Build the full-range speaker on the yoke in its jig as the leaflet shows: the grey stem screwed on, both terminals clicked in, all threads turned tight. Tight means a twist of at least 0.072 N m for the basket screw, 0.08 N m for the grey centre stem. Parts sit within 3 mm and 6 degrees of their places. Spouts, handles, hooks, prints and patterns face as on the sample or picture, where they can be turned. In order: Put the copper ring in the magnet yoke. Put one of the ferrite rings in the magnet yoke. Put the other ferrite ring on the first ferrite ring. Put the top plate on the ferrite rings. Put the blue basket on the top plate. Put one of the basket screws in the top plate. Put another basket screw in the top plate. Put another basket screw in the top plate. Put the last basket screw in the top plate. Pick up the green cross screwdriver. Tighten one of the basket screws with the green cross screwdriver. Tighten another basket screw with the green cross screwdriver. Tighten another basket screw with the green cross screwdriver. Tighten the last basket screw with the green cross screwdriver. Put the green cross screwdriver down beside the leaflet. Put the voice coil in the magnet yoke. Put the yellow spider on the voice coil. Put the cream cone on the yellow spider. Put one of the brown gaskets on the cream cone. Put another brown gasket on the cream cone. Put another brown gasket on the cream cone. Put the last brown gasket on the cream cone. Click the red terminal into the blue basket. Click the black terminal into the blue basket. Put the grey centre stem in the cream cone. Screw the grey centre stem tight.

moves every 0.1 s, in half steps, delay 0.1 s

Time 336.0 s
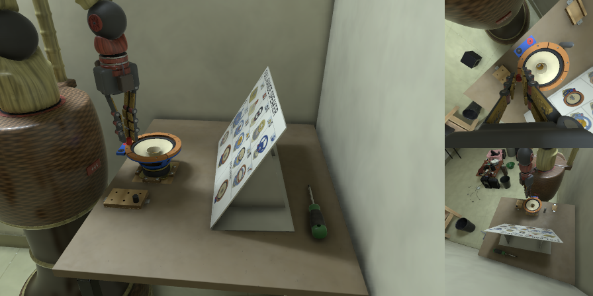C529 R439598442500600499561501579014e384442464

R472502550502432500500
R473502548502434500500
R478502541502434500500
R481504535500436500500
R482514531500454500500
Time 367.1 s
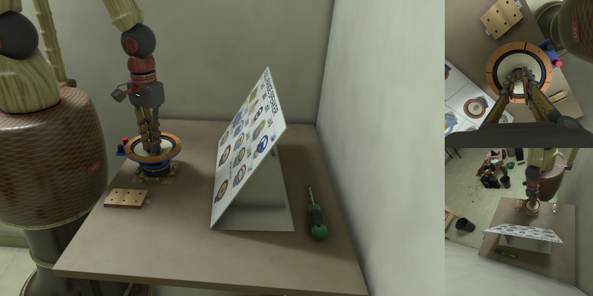C529 R454611452501600500436500577017e407449462

R498498498502626500500
R498498498502624500500
R498498498502624500500
R498498498502624500500
R498498498502624498500
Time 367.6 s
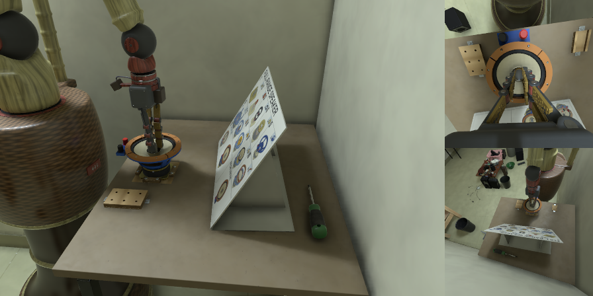C529 R454611452500600500539500592017e408449462

R498498498502624498500
R498498498502624500500
R498498498502624500500
R498498498500626500500
R498498498500626500500
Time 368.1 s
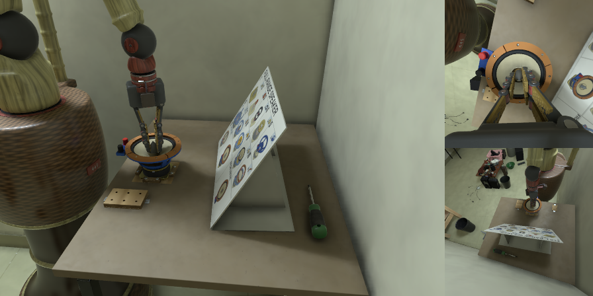C529 R454611452500600501600500508016e408449462

R498498498500624500500
R498498498502624498500
R498498498502624498500
R498498498502624500500
R498498498502624500500
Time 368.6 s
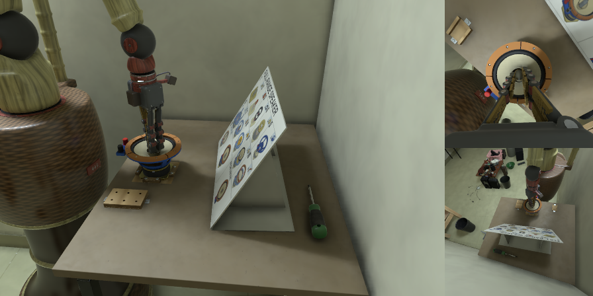C529 R454611452501600501554500416016e408449462

R498498498502616500510
R498498498500576500508
R498498498500532500500
hold
R498498498500500500500
